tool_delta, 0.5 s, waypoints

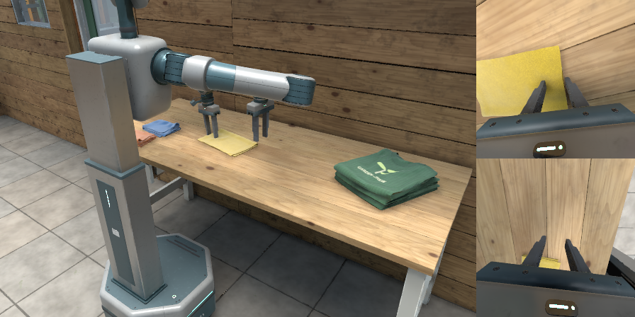R 80 707 1529, 0 100 -1, -70 -1 -72, 50. L -162 832 1841, 8 99 -8, -67 11 73, 50. Base. Camera 1648, -1 47 88, 100 3 0

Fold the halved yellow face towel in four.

R500500500 L500496503502500500487 B500500500
